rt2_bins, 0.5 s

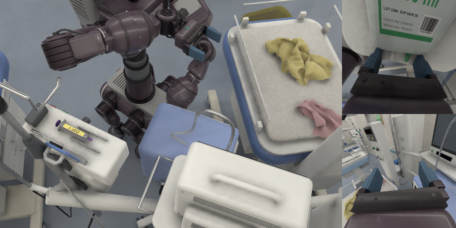R 534 -160 730, 100 1 0, 1 -100 0, 87. L 394 -212 12, -1 -1 -100, 38 -93 0, 76. Camera 829 -775 1507, -28 39 -88, 80 60 1

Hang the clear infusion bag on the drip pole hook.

0 128 128 128 128 128 128 19 136 131 128 128 128 128 157
